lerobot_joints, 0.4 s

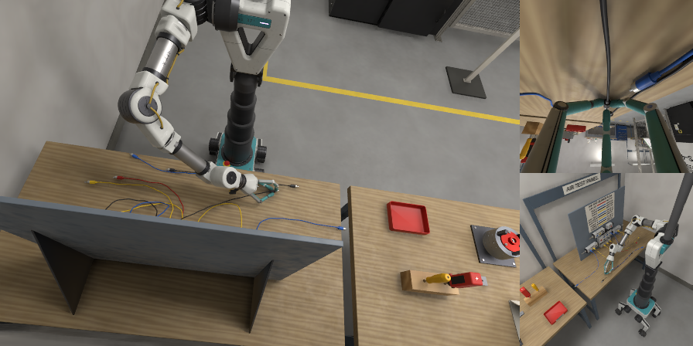R joints 78 16 -136 87 -4 17 -1, 407 183 814, -20 70 -68, -94 4 32, 12, tips 0 -11 199, 8 9 198, -13 8 199. Torso joints 457. Base. Camera 911 23 1964, -45 7 -89, -10 99 13
{"j1.pos": 77.8, "j2.pos": 16.2, "j3.pos": -135.8, "j4.pos": 86.8, "j5.pos": -4.1, "j6.pos": 17.5, "j7.pos": -1.4, "grip.pos": 7, "thumb_x.pos": 0.0, "thumb_y.pos": -10.7, "thumb_z.pos": 199.4, "index_x.pos": 7.8, "index_y.pos": 8.6, "index_z.pos": 198.1, "middle_x.pos": -13.3, "middle_y.pos": 8.0, "middle_z.pos": 199.1, "t1.pos": 456.5, "forward.pos": 0.0, "left.pos": 0.0, "turn_left.pos": 0.0}

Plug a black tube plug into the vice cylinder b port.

{"j1.pos": 79.1, "j2.pos": 16.8, "j3.pos": -135.8, "j4.pos": 88.6, "j5.pos": -4.2, "j6.pos": 16.7, "j7.pos": -0.5, "grip.pos": 0, "thumb_x.pos": 0.0, "thumb_y.pos": -1.9, "thumb_z.pos": 196.7, "index_x.pos": 1.4, "index_y.pos": -4.3, "index_z.pos": 193.7, "middle_x.pos": -13.5, "middle_y.pos": 8.3, "middle_z.pos": 199.2, "t1.pos": 456.5, "forward.pos": 0.0, "left.pos": 0.0, "turn_left.pos": 0.0}
